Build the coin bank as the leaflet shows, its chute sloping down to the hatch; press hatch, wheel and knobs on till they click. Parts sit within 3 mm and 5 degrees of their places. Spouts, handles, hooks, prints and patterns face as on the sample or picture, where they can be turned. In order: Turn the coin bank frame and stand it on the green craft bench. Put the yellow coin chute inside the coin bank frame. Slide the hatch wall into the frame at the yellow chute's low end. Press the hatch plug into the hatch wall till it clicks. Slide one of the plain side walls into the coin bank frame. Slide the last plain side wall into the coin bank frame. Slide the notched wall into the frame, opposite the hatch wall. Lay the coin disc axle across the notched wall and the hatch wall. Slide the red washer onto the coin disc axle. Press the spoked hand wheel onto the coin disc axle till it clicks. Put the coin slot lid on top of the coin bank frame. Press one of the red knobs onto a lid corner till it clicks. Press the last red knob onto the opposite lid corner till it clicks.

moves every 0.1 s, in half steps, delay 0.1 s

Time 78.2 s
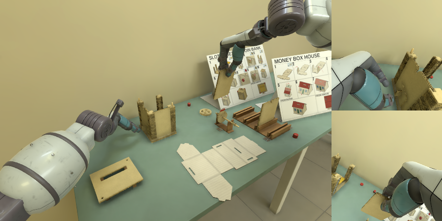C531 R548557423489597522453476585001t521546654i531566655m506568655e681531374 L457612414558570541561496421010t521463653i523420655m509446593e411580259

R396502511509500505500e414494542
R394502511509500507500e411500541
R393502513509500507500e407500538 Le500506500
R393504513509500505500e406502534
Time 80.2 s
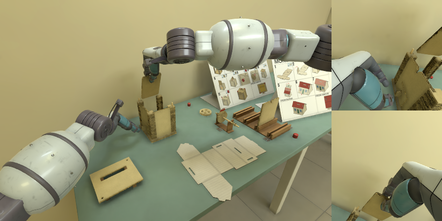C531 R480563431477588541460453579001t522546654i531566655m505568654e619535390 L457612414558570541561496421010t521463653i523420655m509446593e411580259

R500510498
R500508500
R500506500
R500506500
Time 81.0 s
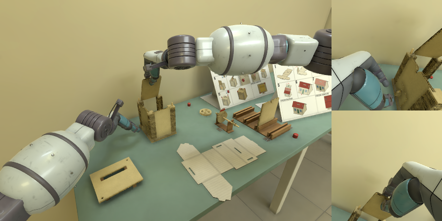C531 R480565430476588542462452579001t522546654i531566655m505568654e620537390 L457612414558570541561496421010t521463653i523420655m509446593e411580259

R497498507495500497500
R492496515487500492500e486482498
R486492527478500487500e471474497
R479490534471500484500e457472495
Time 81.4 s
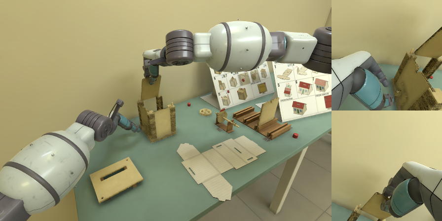C531 R479564433481592534460461583001t522546654i531566655m505568654e617534390 L457612414558570541561496421010t521463653i523420655m509446593e411581259

R478492538469500483500e444472493
R476496540467500481500e436476490
R476500540469500483500
R480506536471500484500
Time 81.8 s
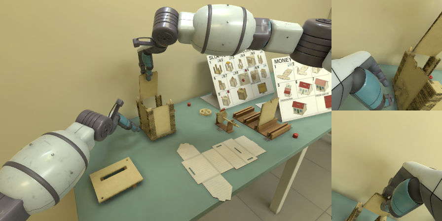C531 R475563440493599511456487589001t522545654i531566655m505568654e604529388 L457612414558570541561496421010t521463653i523420655m509446593e411580259

R487508522482500491500
hold
hold
Rt502517494m501497499
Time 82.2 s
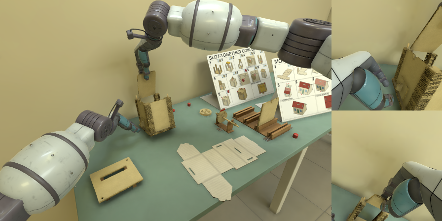C531 R473563442497600503456496590001t522545654i531566655m506567654e598529387 L457612414558570541561496421010t521463653i523420655m509446593e411580259

hold
hold
hold
hold
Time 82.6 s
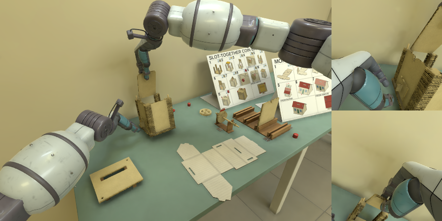C531 R473563442497600503456496590002t522544654i531565655m506567654e598529387 L457612414558570541561496421010t521463653i523420655m509446593e411580259

R504504497504500501500
R505502493507500503500
R507502491509500505500
R508502489511500506500
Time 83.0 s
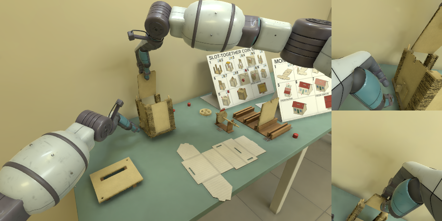C531 R474563441495600507456491589001t522545654i531566655m506567654e601529388 L457612414558570541561496421010t521463653i523420655m509446593e411580259

R508502489511502506500
R508502489511502506500
R508502487511500506500
R508502487511500504500e523496502
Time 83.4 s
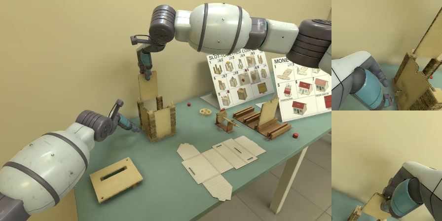C531 R475563439491598515457482588001t522546653i531566655m506568654e606530389 L457612414558570541561496421010t521463653i523420655m509446593e411580259

R508500489509500505500
R506500487509500507500
R508504487509500507500
R508502489511500506500
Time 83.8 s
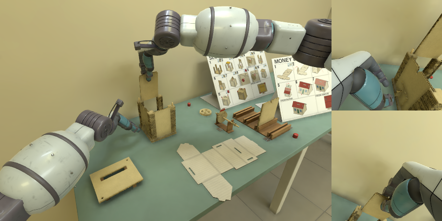C531 R477563437487597522458474587001t522546653i531566655m506568654e611530389 L457612414558570541561496421010t521463653i523420655m509446593e411580259

R506500489511498504500
R506502487509498505500
R508504487511500506500
R508504487511502508500t502516495i498488495
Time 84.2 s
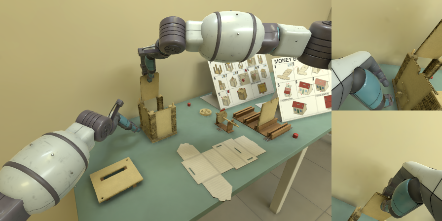C531 R478563434483594530459465584001t522546653i531566655m506568654e615532390 L457612414558570541561496421010t521463653i523420655m509446593e411580259

R508504485513500508500e518504501
R508506485515500508500
R508506487513500508500
R507508491511500506500
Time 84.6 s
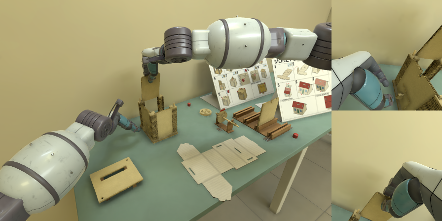C531 R479563432477589540462454580001t521547653i529567655m506570655e619533390 L457612414558570541561496421010t521463653i523420655m509446593e412580259

R503506495
hold
hold
R500506500
R498506502498500498500
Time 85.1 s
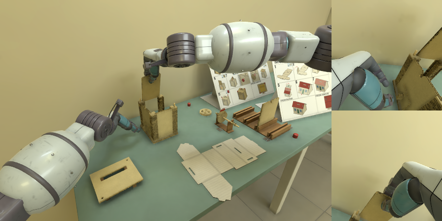C531 R480563431476587542462451579001t521547653i529567656m506570655e620534390 L457612414558570541561496421010t521463653i523420655m509446593e412580259

R497504507493500497500
R496504511487500496500
R494504513485500494500
R494502515485500494500
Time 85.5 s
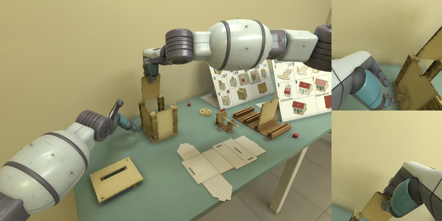C531 R479564433478591536461458582001t521547653i529567655m506570655e618533390 L457612414558570541561496421010t521463653i523420655m509446593e412580259

R492500515485500494500e488486498
R492500515485500492500e481482497
R492500515485500492500
R492500515485500492500
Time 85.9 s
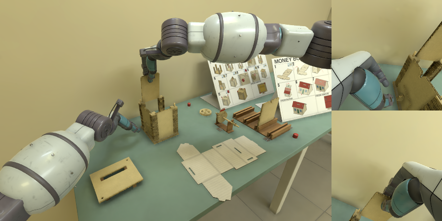C531 R478564435483595525459470586001t521547653i529567655m506570655e614530389 L457612414558570541561496421010t521463653i523420655m509446593e412580259

R494500513485500492500
R492498513485500492500
R492498513487500492500
R490498514487500492500
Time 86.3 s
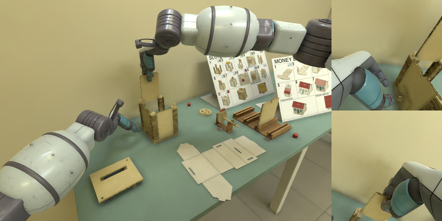C531 R477564438489598514458482589001t521547653i529567655m506569655e608529389 L457612414558570541561496421010t521463653i523420655m509446593e412580259

R490498516487500492500
R492498513487500492500
R494498513489500494500e473486494
R495498507491500495500e481488495
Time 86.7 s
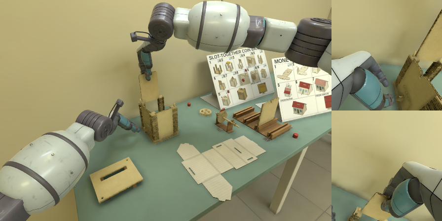C531 R475564440495600505457493590001t521547653i529567655m506569655e602528388 L457612414558570541561496421010t521463653i523420655m509446593e412580259

R498498502
R500502500
hold
hold
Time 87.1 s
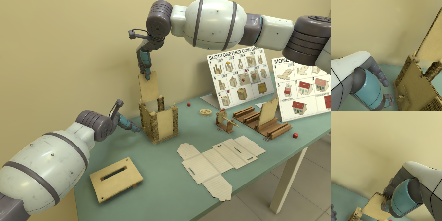C531 R475564441495600503457496590001t521547653i529567655m506569655e601527388 L457612414558570541561496421010t521463653i523420655m509446593e411580259

R502514498502498502500
R503530495505498503500
R506548497
R504562499
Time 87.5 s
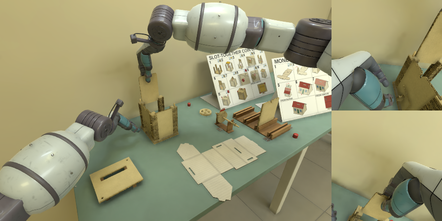C531 R475568440494600505456493590001t521547653i529567655m506569655e603530388 L457612414558570541561496421010t521463653i523420655m509446593e411580259

R500576500e507534505
R498584500e507538505
R500582502e505536503
R500578502
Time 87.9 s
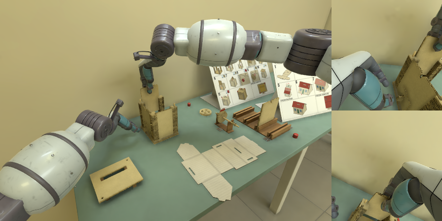C531 R475583440494600505456493590001t521547653i529567655m506569655e604538389 L457612414558570541561496421010t521463653i523420655m509446593e411580259

R500562500
R502554500
R500538502
R500530502
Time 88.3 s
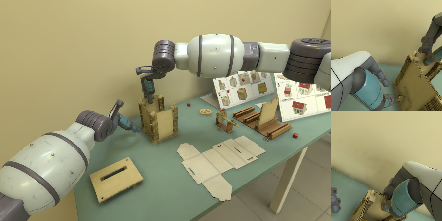C531 R475593440494600505456493590001t521547653i529567655m506569655e604543390 L457612414558570541561496421010t521463653i523420655m509446593e412580259

hold
R500504500
R500502500
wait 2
Rt502507498i500494498m500497499
